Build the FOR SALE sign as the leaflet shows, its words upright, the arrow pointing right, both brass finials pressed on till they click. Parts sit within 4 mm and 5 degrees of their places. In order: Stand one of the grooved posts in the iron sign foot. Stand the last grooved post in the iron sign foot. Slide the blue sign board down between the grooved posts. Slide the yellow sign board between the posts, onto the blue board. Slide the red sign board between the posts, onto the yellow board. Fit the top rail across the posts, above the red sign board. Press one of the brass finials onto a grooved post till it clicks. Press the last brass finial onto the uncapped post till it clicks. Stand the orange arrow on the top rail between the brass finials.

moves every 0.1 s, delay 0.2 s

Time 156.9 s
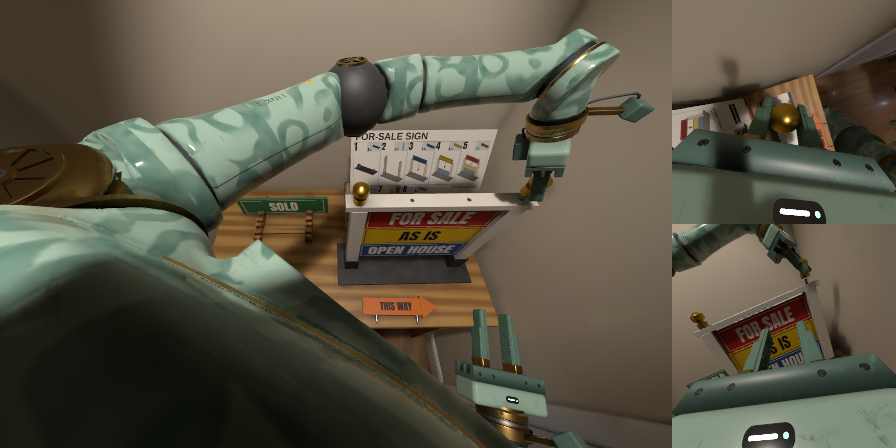C558 R564600267518486597598516485035e512593157 L597583322542589480452503412033e503540325 E538558

hold
L499499500
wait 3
L499500500
L499501500
L499503500
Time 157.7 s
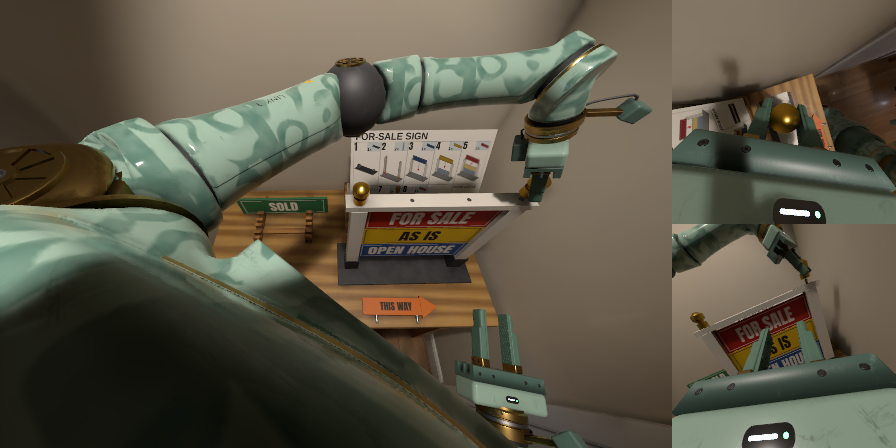C558 R564600267518486597598516485035e512593157 L597583322542589480452503412033e502541326 E538558

L500504500
L500504500
hold
hold
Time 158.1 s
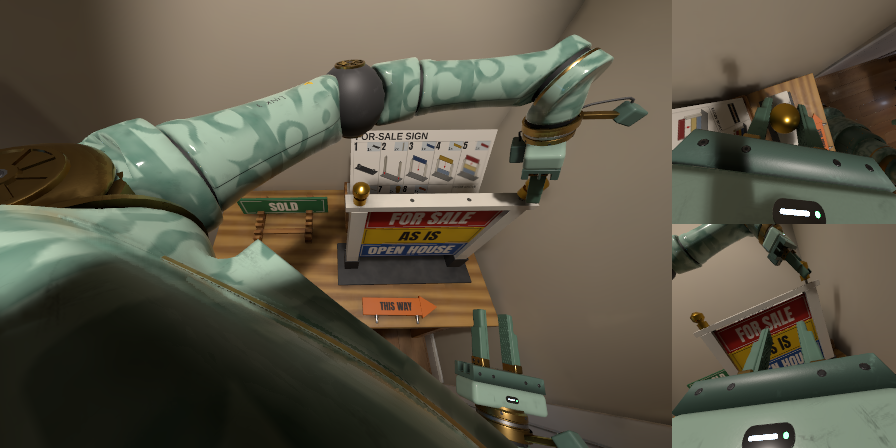C558 R564600267518486597598516485035e512593157 L597585322542589480453503412033e502541326 E538558

hold
L500504500
L500508500
L499510499
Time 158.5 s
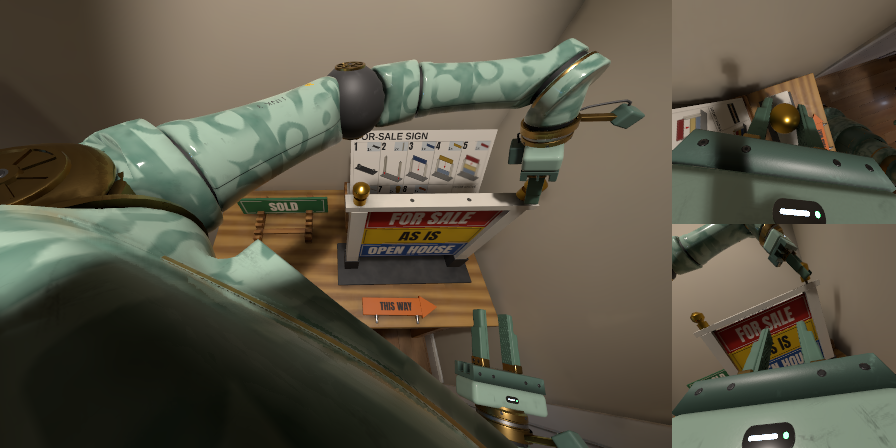C558 R564600267518486597598516485035e512593157 L597585322542589480453503412033e502542326 E538558

L499510499
L499513500
L500517501
L500517501
